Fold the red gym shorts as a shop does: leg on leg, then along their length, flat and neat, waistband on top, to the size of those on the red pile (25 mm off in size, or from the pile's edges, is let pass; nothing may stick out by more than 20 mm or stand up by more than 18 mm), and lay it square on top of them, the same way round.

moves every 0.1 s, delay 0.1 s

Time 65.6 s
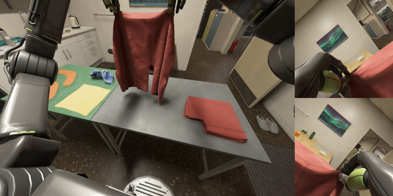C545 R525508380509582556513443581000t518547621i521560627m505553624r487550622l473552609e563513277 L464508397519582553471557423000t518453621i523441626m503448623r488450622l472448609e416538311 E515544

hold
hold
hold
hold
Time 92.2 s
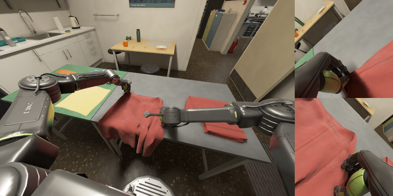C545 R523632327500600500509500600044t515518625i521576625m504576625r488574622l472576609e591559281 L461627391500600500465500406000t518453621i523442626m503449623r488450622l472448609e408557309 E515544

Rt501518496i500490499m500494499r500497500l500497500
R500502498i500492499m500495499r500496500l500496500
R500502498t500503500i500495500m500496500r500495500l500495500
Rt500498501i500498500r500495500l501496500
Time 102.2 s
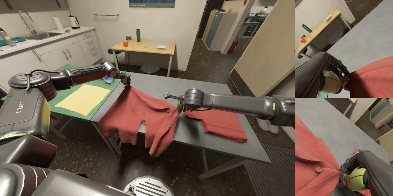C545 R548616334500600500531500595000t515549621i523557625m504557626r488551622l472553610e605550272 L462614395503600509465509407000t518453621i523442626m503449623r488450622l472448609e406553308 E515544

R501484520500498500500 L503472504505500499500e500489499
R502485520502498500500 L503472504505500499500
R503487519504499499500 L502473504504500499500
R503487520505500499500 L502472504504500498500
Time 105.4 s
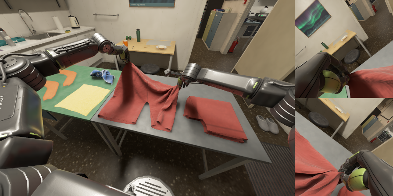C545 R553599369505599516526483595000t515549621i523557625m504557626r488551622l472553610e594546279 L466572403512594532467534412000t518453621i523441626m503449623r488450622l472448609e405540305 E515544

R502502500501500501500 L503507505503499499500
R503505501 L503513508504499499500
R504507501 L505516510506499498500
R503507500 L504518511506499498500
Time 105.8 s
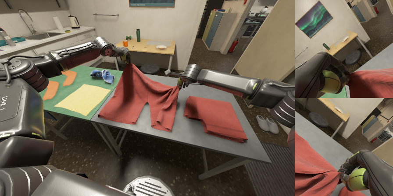C545 R553600370504598517526482595000t514549621i523557625m504557626r488551622l472553610e594547279 L467575406513593536468538413000t518453621i523441626m503449623r488450622l472448609e406543307 E515544

R503507500 L504519510506499498500
R503508499 L504519510506499498500
R503508498 L504519509506499498500
R502508498 L504519508506499498500
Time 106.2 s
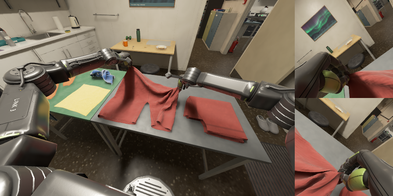C545 R555605370505598517526482595000t514549621i523557625m504557626r488551622l472553610e594549279 L469584412515589544471546416000t518453621i523441626m503449623r488450622l472448609e408549308 E515544

R502509499 L504520508506499498500
R502510499 L504520508505499498500
R502510498499500501500 L503521508505499499500e510520505
R502510497 L504520507505499499500
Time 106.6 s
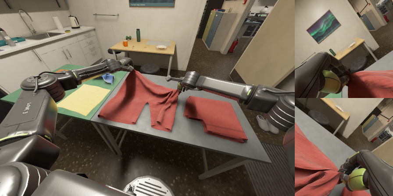C545 R555609370504598517526482595000t514549621i523557625m504557626r488551622l472553610e594552279 L470594416517584551474554420000t518453621i523441626m503449623r488450622l472448609e410558310 E515544

R502510496499500500500 L504520506504498499500
R502510495498500500500 L503521506504498499500
R501510495498500501500 L503521506504499499500
R501511494498500501500 L503521506504499499500
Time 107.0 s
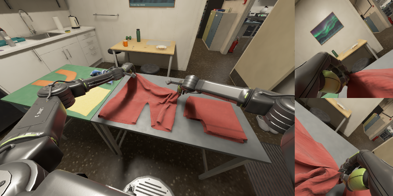C545 R556614369504599515526485595000t514549621i523557625m504557626r488551622l472553610e595554279 L472604420517581557476559423000t518453621i523441626m503449623r488450622l472448609e414568311 E515544

R501511493498500501500 L504521505504499499500
R501511493 L504521505504498499500
R500512493499500500500 L503521505504498499500
R500512493498500500500 L503522505503499499500
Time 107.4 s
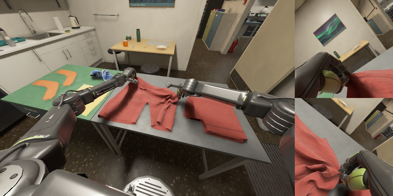C545 R556620366502599512526488596000t514549621i523557625m504557626r488551622l472553610e595557278 L473614423518577561479564426000t518453621i523441626m503449623r488450622l472448609e420580311 E515544

R500511493498500501500 L502520504503499500500
R500508494 L502515502503499500500
R501505495499500500500 L501509500
L501503499
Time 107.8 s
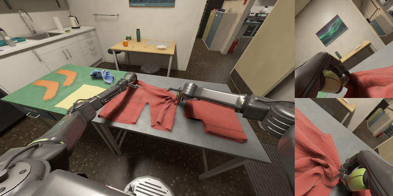C545 R555625364502600510526490596000t514549621i523557625m504557626r488551622l472553610e596559278 L474623425518575564480567428000t518453621i523441626m503449623r488450622l472448609e428590309 E515544

hold
hold
hold
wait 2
L500496499
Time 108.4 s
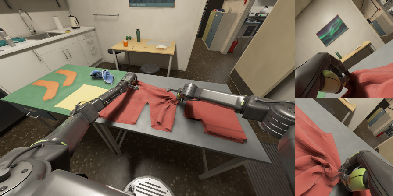C545 R556626363502600509526491596000t514549621i523557625m504557626r488551622l472553610e596559278 L474625426518574565480567428000t518453621i523441626m503449623r488450622l472448609e429592309 E515544

hold
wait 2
Lt503469481
Rt504518489i497485493m500494495r499505500l499505501 Lt501480488i497518492m501501498r499494500l499495501
Rt502492501i498504499m500508499r500511500l498516501 Lt498506500i498499498m501487501r499485501l497485501
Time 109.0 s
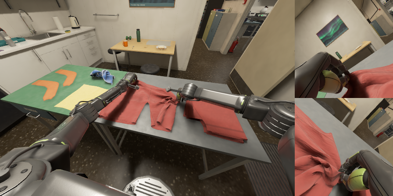C545 R556626363502600509526491596000t514549621i523557625m504557626r488551622l472553610e596559278 L474624426518574565480567428000t518453621i523441626m503448623r488450622l472448609e429592309 E515544

Rt501471504i499518500m500513499r500521500l498522500 Lt498528503i499485499m501481501r500474501l500478500
Rt502466504i499520500m501519500r501517500l501517499 Lt498533504i500482500m500476502r501482500l502478499
Rt500472502i499517500l501510499 Lt499528502i500483500r501491499l502487499
Rt500489500i499506500m500508500r500508500l502507499 Lt499511501i500493500m500492501r500495499l501494499
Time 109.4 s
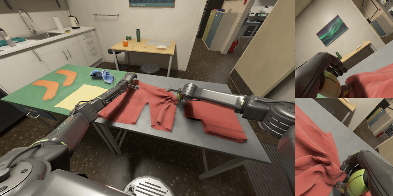C545 R556626363502600509526491596036t515522624i521574625m504573625r488571622l471574610e596559278 L474624426518574565480567428037t515478624i521426625m504427625r488427623l472424610e429592309 E515544

Ri500501500m500502500 Lt500502500i500499500m500499500
hold
hold
hold
R500490499 L501488498499500500500
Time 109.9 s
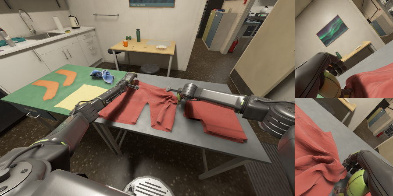C545 R556626363502600509526491596046t515516624i521577625m504577625r488577622l472580609e596559278 L474624426518574565480567428046t515484624i521423625m504423625r487423622l472421609e429592309 E515544

R500480498499500500500 L501476496497500501500
R501468498498500501500 L498464491495500501500
R500462498497500501500 L495459486492500502500e472448508
R499463495e499478499 L491462481489500503500e474443505
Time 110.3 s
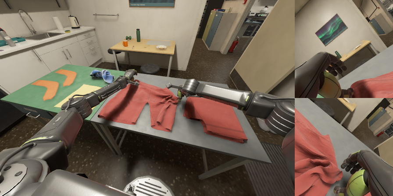C545 R556618363501600507526493596046t515516624i521577625m504577625r488577622l472580609e596555277 L474615424517577562480564426046t515484624i521423625m504423625r487423622l472421609e422582311 E515544

R499469492498500500500 L487469476487500503500e475447498
R499475487498500500500 L482476471487500503500
R497479483498500501500 L478479468488500503500
R496482481 L476482466488501503500
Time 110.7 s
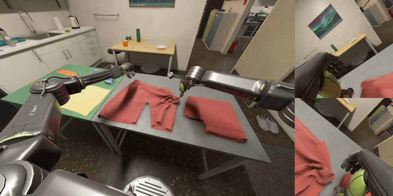C545 R555604360501600504527496596046t515516624i521577625m504577625r488577622l472580609e598546276 L467601414513587548478550416046t515484624i521423625m504423625r487423622l472421609e409560310 E515544

R496484480499500500500 L475483465489501503500
R497486479 L475485465490501502500
R496488478498500500500 L475487464490500502500
R495491478498500501500 L476490464490500503500
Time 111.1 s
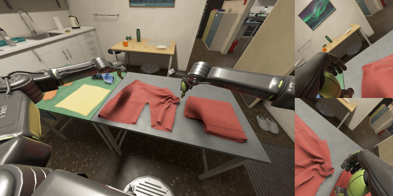C545 R553597352501600502527497596046t515516624i521577625m504577625r488577622l472580609e601542273 L455595399509594533476534409046t515484624i521423625m504423625r487423622l472421609e396551301 E515544

R495494478 L476492464490501503500e480494479
R494497477499500500500 L477495463491501502500e480497477
R493498477 L477497462493500502500e479502474
R491499476 L477499461494500502500e481504474
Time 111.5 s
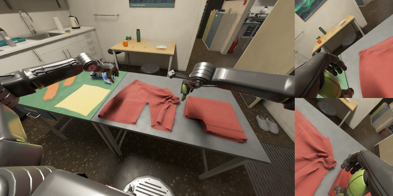C545 R550595342500600501527499596046t515516624i521577625m504577625r488577622l472580609e604539270 L444592383506598519474520405046t515484624i521423625m504423625r487423622l472421609e386549290 E515544

R488499476 L478499461494500502500
R486499476 L478502461494500502500
R485499476 L478504461494500502500
R484499476 L479506461493500502500
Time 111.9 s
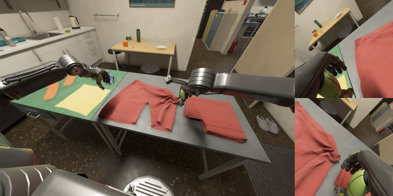C545 R545595332500600500527500596046t515516624i521577625m504577625r488577622l472580609e604538270 L434593365503599510474510404046t515484624i521423625m504423625r487423622l472421609e377552277 E515544

R484500477 L481507463494500502500
R488500482 L486506472495500501500
R493499489 L492504482497500501500
R498499495 L497501492
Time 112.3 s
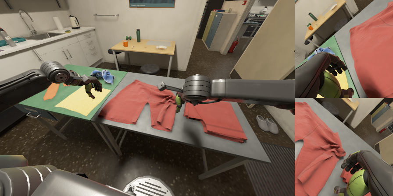C545 R538595324500600501527499596046t515516624i521577625m504577625r488577622l472580609e603537271 L425597350501600501474502404046t515484624i521423625m504423625r487423622l472421609e372556265 E515544

L500500497
hold
hold
R500499498
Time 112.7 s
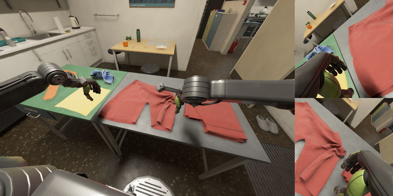C545 R537595322500600500527500596046t515516624i521577625m504577625r488577622l472580609e602536271 L424597348500600500474500404046t515484624i521423625m504423625r487423622l472421609e371556263 E515544

hold
hold
L500499499
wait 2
L501499499
hold
R498502500 L501503499
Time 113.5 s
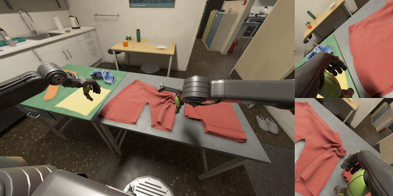C545 R537595322500600500527500596046t515516624i521577625m504577625r488577622l472580609e602536271 L424598348500600500474500404046t515484624i521423625m504423625r487423622l472421609e371556263 E515544

R492507501500501500500 L501510498500499500500
R485513503500502500500 L501520498
R479518505500502500500 L502529497500498500500
R475522506500502500500 L502534496500498500500
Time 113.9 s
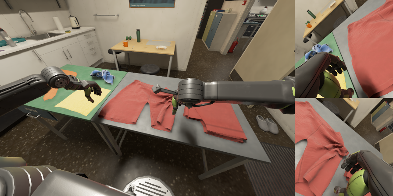C545 R533598323500600500528500596046t515516624i521577625m504577625r488577622l472580609e598538275 L424603348500600500475500403046t515484624i521423625m504423625r487423622l472421609e371557263 E515544

R474522506500502501500 L502535497500498500500
R478519505500502501500 L502530497500498500500
R486513503 L502519497
R493506501501501500500 L502509497500499500500
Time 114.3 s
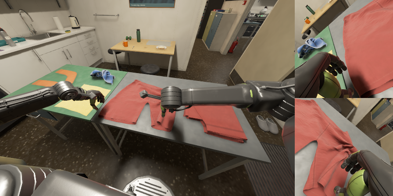C545 R523608326500600499531501595046t515516624i521577625m504577625r488577622l472580609e588543282 L425618347500600500478500403046t515484624i521423625m504423625r487423622l472421609e372557264 E515544

L502503498
hold
hold
hold
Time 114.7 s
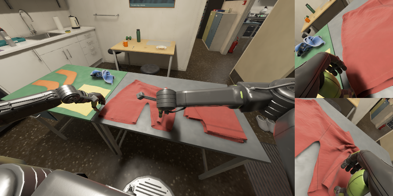C545 R521610327500600500532500595046t515516624i521577625m504577625r488577622l472580609e585545284 L425621346500600499479499402046t515484624i521423625m504423625r487423622l472421609e372557264 E515544

hold
R500503501 L501499500
R500508504 L502501500
R499514507500501500500 L502503500
R498518509500502500500 L502504501501499500500
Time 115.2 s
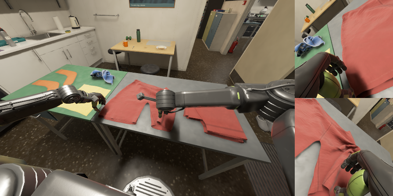C545 R520612329500600500532500595046t515516624i521577625m504577625r488577622l472580609e585546284 L425622347500600499479499402046t515484624i521423625m504423625r487423622l472421609e372557265 E515544

R498520509500502500500 L502506501
R500521506 L503507500500499500500
R501521503500501500500 L502509499
R500520500 L501510499
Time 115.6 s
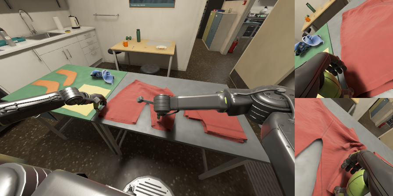C545 R520622332500600499534500594046t515516624i521577625m504577625r488577622l472580609e582551286 L426625347500600500480500402046t515484624i521423625m504423625r487423622l472421609e373557266 E515544

R501516499 L500508499
R501509499 L501506499
R501504499
hold
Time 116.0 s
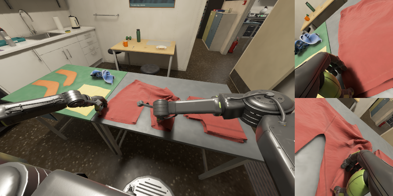C545 R520628332500600499535501594046t515516624i521577625m504577625r488577622l472580609e581556286 L426629348500600500480500402046t515484624i521423625m504423625r487423622l472421609e373557268 E515544

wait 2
R500500499 L500500499
R500502499 L500502499
R501504499 L501504498
R501504499 L501505498
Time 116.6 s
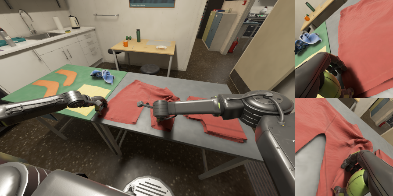C545 R520629332500600499535500594046t515516624i521577625m504577625r488577622l472580609e580556286 L426630348500600500480500402046t515484624i521423625m504423625r487423622l472421609e373558268 E515544

R501504500 L501505499
R501505500 L500504499
R500505499 L500504499
R500497499t500501500 L500499499
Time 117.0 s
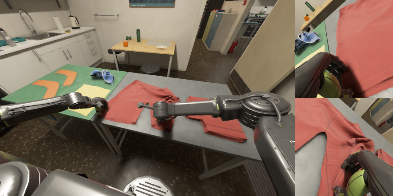C545 R520631333500600500535500594046t515516624i521577625m504577625r488577622l472580609e580558287 L426632348500600500480500402045t515484624i521423625m504424625r487423622l472421609e373558269 E515544

R501497499 Lt500499500
hold
Lm500499501
hold
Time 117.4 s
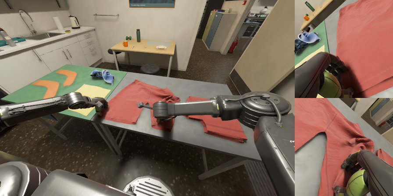C545 R520631333500600499535501594045t515517624i521577625m504577625r488577622l472580609e580557286 L426632348500600500480500402045t515483624i521423625m504423625r487423622l472421609e373558269 E515544

Rt500500501
R500499499
R500500499
R500501499 L500500499m500499500
R501502499 L500501499
R501503499
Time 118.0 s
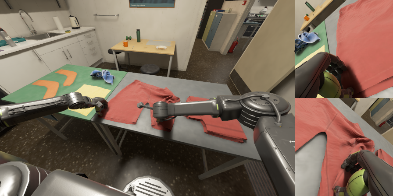C545 R520631333500600500535500594045t515517625i521577625m504577625r488577622l472580609e580558287 L426632348500600500480500402045t515483624i521423625m504423625r487423622l472421609e373558269 E515544

Rt500500499 L500502499t500501501
hold
hold
Rt500502500i500498500m500498501r500498500l500498500 Lt500498500i500503500m500501500r500502500l500502500
R500502498t500508500i500496500m500499500r500495500l500494500 L500502499t500493499r500506500l500506500
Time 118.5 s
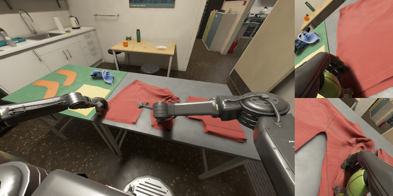C545 R520632333500600500535500594046t515516624i521577625m504577625r488577622l472580609e580558287 L426632348500600500480500402045t515483625i521423625m504423625r487423622l472421609e373558269 E515544

R500503498t501521496i500490498m500495499 Lt501486497i500507499m500504499
Rt503530492i499484497m500492498r500496500l500495500 Lt501481496i500509499m500505499r500505500l500504500
Rt502523494m500492499r500496500l500496500 Lt501487497m500505499r500503500l500503500
Rt501511497m500493500r500495500l500495500 Lt501490498i500507499m500505500r500503500l500503500
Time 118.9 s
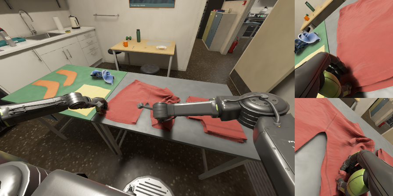C545 R520632333500600500535500594013t517540619i521565623m504571623r488571622l472573609e580558287 L426632348500600500480500402025t516468622i521430625m504428624r487429622l472427609e373558269 E515544

Rt499497502i500497500r500494500l500494500 Lt500498500r500504500l500504500
Rt499493503i500499501r500494500l500494500 Lt500502502i500502500r500504500l500504500
R501502498t499491504i501501501m500499501 L500502498t499505502r500504500l500504500
Rt499492503i501502501r500497500l500497500 Lt499505502r500503500l500503500
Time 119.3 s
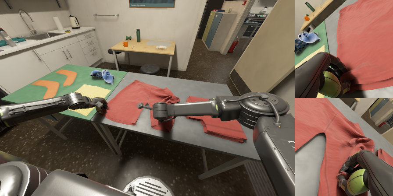C545 R520632333500600500535500594010t516539621i520561624m504566623r488564622l472566609e580558287 L426632348500600500480501402018t516465622i521433624m504432624r488434622l472431609e373558269 E515544

R500503498r500498500l500498500 Lm500501500r500503500l500503500
R500503498t500496501i500503501m500500501r500499500l500499500 Lt500504501i500500501m500501501r500501500l500501500
Rt500494501i500505501m500502501r500504500l500504500 L500503498t500506501i500498501m500499501r500497500l500497500
Rt499491502i500508502m500504502r500508500l500508500 Lt499509502i500497501m500498501r500494500l500494500
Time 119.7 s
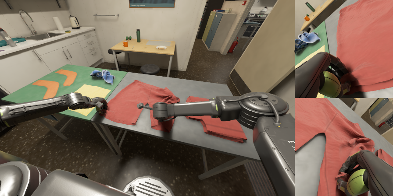C545 R520632333500600500535500594016t516533623i521562624m504566624r488562622l472564609e580558287 L426632348501600501480501402020t516468623i521433625m504432625r488436622l472434609e373558269 E515544

Rt499491501l500508500 L500503498t499508501r500494500l500494500
Rt499493501i500508502m500504502r500505500 Lt500508501i500496500m500498500
R501503499t500494500i500508501m500504501 L500502499t500508501i500496500m500498500
R501503499i500509501m500504501 Lt500507501
